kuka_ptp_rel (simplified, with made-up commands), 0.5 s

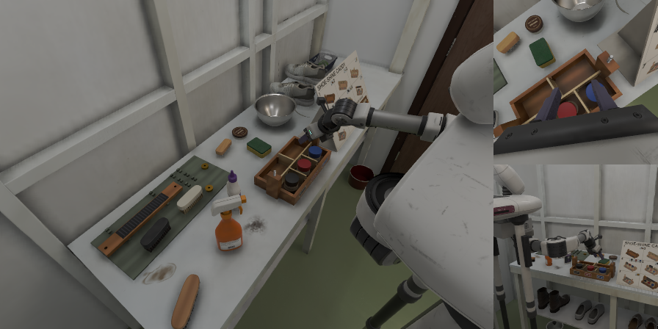R joints 108 99 -90 126 -104 56 39, 641 -300 146, 55 -13 -82, -23 -97 1, 58. Torso joints 684. Base. Camera 205 398 795, 53 -47 -70, -68 -73 -3

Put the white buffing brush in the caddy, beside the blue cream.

PTP_REL {A1 -16.46, A2 7.23, A3 4.75, A4 4.81, A5 -3.43, A6 14.97, A7 34.60}
GRIP(54.3)
